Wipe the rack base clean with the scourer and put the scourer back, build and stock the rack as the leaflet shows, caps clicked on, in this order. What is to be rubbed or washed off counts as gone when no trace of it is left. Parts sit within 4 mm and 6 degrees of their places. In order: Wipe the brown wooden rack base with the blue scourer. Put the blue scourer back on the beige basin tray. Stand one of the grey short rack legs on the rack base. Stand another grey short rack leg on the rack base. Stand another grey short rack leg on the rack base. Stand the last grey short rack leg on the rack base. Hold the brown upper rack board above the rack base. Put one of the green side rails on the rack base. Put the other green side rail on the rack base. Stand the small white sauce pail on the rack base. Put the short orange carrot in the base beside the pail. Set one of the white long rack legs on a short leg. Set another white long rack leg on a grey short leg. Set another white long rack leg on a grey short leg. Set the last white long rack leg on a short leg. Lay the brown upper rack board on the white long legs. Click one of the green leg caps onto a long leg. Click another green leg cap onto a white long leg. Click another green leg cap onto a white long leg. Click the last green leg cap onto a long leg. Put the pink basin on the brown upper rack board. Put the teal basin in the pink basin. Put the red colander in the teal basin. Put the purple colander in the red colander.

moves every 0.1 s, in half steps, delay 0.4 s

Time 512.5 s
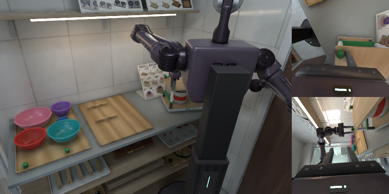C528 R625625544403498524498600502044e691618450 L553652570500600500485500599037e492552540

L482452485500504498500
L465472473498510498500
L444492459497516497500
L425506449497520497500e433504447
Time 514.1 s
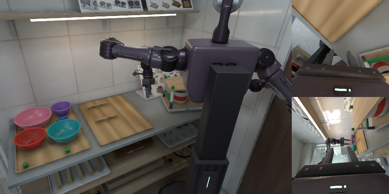C528 R624625544403498524498600502044e691618451 L504654534508599491532506595042e454567486

L466506475498508500500e499502466
L448514458498514498500e501500447
L429518446499520496500e504496427
L417522438497522495500e509486428
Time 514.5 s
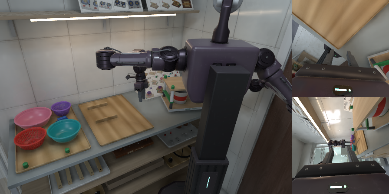C528 R624625544403498524498600502044e691618451 L497656529509599489540507592042e454572476

Re502496502 L414522437497524495500e510472443
Re498506502 L417522438497524497500e510462455
L417522438497524497500e512458469
L417522438497524497500e510454479
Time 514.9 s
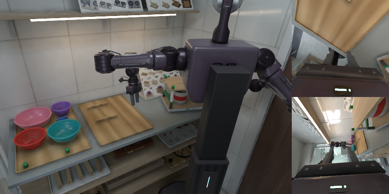C528 R624625544403498524498600502044e691617451 L482660517510598485552508585042e455571461

L414522437497524497500e508456490
L414522437497524497500e505470497
L416522436497524495500
L417522438497524495500
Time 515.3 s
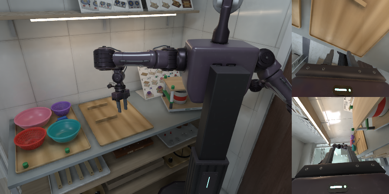C528 R624625544403498524498600502044e691618451 L463666504510598481567507574042e458561454

L416522436497524497500
L417522438497524497500
L416520436495524497500
L414520437495526497500
